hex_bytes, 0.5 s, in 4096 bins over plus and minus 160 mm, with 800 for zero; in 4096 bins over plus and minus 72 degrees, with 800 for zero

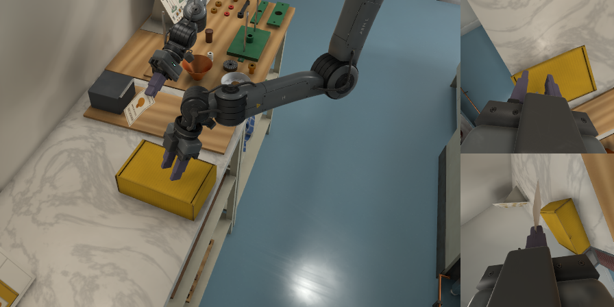R -191 896 1008, -42 43 -80, 49 85 20, 0. L -106 908 726, -31 93 -21, -57 0 82, 36. Base. Camera 1078, 4 75 66, 100 -5 0

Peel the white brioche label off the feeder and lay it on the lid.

4AA819ADE74A61970FFDD8008008008008008009CD800800800
